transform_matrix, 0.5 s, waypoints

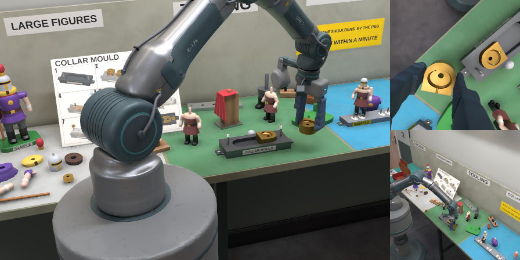R 227 -615 93, 8 3 -100, 94 34 9, 53. Base. Camera -739 190 691, 81 -37 -45, -44 -90 -5
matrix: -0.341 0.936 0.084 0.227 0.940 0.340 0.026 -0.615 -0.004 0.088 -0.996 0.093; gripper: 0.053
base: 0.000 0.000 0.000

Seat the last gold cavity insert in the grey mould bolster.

matrix: 0.077 0.993 0.088 0.289 0.997 -0.077 -0.004 -0.487 0.003 0.088 -0.996 0.105; gripper: 0.043
